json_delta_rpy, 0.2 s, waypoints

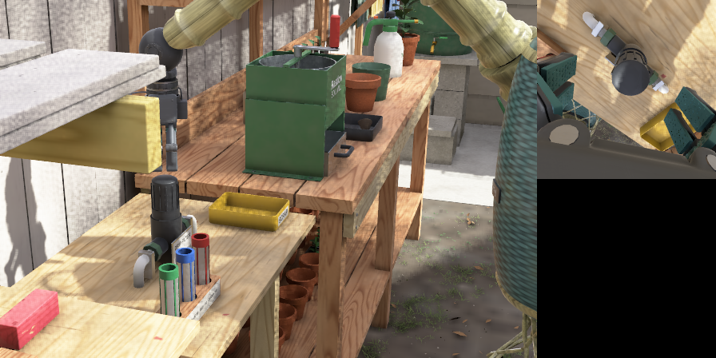R 841 -151 218, 0 4 -100, 20 -98 -4, 112. Camera 504 1356 731, 8 -94 -34, -100 -8 1

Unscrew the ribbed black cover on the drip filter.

{"arm": {"position": {"x": 1.5, "y": -4.1, "z": -5.9}, "rotation": {"roll": -2.4, "pitch": 0.5, "yaw": -2.3}}}
